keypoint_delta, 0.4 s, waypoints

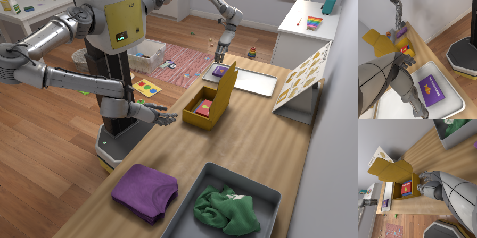R -86 686 834, 33 26 91, 75 51 -42, 39, tips 26 88 116, 34 139 119, 6 148 126, -22 140 120. L 257 750 1367, 0 100 0, 46 0 89, 104, tips 7 23 126, 24 -125 127, 7 -126 127, -12 -126 123. Base. Camera 1633, 0 68 73, 100 0 0

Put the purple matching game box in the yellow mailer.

R500500500504502498497498502t500500500i500499500m500499500 L502561499499501501499501501t501495501i500505503m500505503r500504503 B500500500
